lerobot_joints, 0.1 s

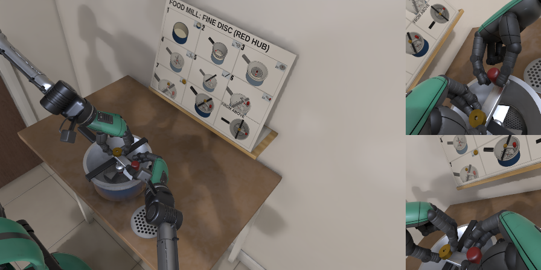R joints 38 73 -52 126 105 -16 34, 427 -70 151, -14 90 -42, 99 16 0, 16, tips 15 30 124, 24 61 125, 7 61 126, -10 41 65, -21 39 59. L joints 126 36 -119 126 66 -48 68, 424 2 149, 0 1 -100, -82 57 1, 19, tips 17 -30 124, 23 -65 125, 7 -64 126, -10 -40 58, -21 -41 53. Torso joints 237. Base. Camera 152 -478 804, 55 39 -74, 65 -75 10
{"right_j1.pos": 38.4, "right_j2.pos": 73.2, "right_j3.pos": -52.2, "right_j4.pos": 125.9, "right_j5.pos": 104.8, "right_j6.pos": -15.9, "right_j7.pos": 33.6, "right_grip.pos": 17, "right_thumb_x.pos": 15.4, "right_thumb_y.pos": 30.2, "right_thumb_z.pos": 124.2, "right_index_x.pos": 24.0, "right_index_y.pos": 61.4, "right_index_z.pos": 125.4, "right_middle_x.pos": 6.7, "right_middle_y.pos": 60.9, "right_middle_z.pos": 125.6, "right_ring_x.pos": -9.8, "right_ring_y.pos": 40.7, "right_ring_z.pos": 64.7, "right_little_x.pos": -21.2, "right_little_y.pos": 39.1, "right_little_z.pos": 58.8, "left_j1.pos": 126.0, "left_j2.pos": 35.8, "left_j3.pos": -119.0, "left_j4.pos": 126.3, "left_j5.pos": 66.0, "left_j6.pos": -47.8, "left_j7.pos": 67.6, "left_grip.pos": 20, "left_thumb_x.pos": 16.6, "left_thumb_y.pos": -30.0, "left_thumb_z.pos": 124.0, "left_index_x.pos": 23.4, "left_index_y.pos": -65.3, "left_index_z.pos": 125.1, "left_middle_x.pos": 6.5, "left_middle_y.pos": -63.6, "left_middle_z.pos": 125.6, "left_ring_x.pos": -9.5, "left_ring_y.pos": -40.4, "left_ring_z.pos": 58.3, "left_little_x.pos": -21.0, "left_little_y.pos": -40.6, "left_little_z.pos": 52.9, "t1.pos": 237.5, "forward.pos": 0.0, "left.pos": 0.0, "turn_left.pos": 0.0}

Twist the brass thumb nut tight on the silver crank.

{"right_j1.pos": 38.5, "right_j2.pos": 73.2, "right_j3.pos": -52.2, "right_j4.pos": 126.0, "right_j5.pos": 104.7, "right_j6.pos": -15.9, "right_j7.pos": 33.8, "right_grip.pos": 15, "right_thumb_x.pos": 15.0, "right_thumb_y.pos": 31.8, "right_thumb_z.pos": 124.7, "right_index_x.pos": 24.0, "right_index_y.pos": 62.0, "right_index_z.pos": 125.4, "right_middle_x.pos": 6.6, "right_middle_y.pos": 59.9, "right_middle_z.pos": 124.8, "right_ring_x.pos": -9.8, "right_ring_y.pos": 40.8, "right_ring_z.pos": 63.9, "right_little_x.pos": -21.0, "right_little_y.pos": 39.1, "right_little_z.pos": 58.9, "left_j1.pos": 126.5, "left_j2.pos": 39.3, "left_j3.pos": -121.3, "left_j4.pos": 122.8, "left_j5.pos": 81.7, "left_j6.pos": -35.2, "left_j7.pos": 34.4, "left_grip.pos": 5, "left_thumb_x.pos": 16.5, "left_thumb_y.pos": -50.5, "left_thumb_z.pos": 117.1, "left_index_x.pos": 21.9, "left_index_y.pos": -55.2, "left_index_z.pos": 122.1, "left_middle_x.pos": 6.2, "left_middle_y.pos": -52.5, "left_middle_z.pos": 121.4, "left_ring_x.pos": -9.7, "left_ring_y.pos": -40.2, "left_ring_z.pos": 58.2, "left_little_x.pos": -21.1, "left_little_y.pos": -40.8, "left_little_z.pos": 52.2, "t1.pos": 237.2, "forward.pos": -0.1, "left.pos": 0.2, "turn_left.pos": 0.0}
